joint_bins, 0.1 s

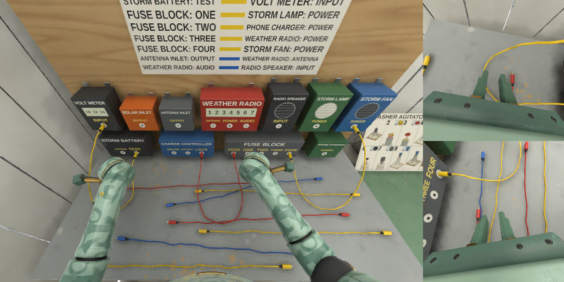R joints 16 5 -28 96 28 -140 145, 421 -240 896, 17 -56 -81, -96 -29 0, 23. L joints 6 7 -2 104 17 -129 126, 376 386 898, 4 58 -81, 100 -8 0, 23. Torso joints 440. Base. Head 0 47. Camera 114 0 1477, 68 0 -74, 0 -100 0

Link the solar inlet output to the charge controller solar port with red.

140 124 132 107 125 135 132 54 140 127 129 110 124 133 132 54 128 128 128 128 128 128
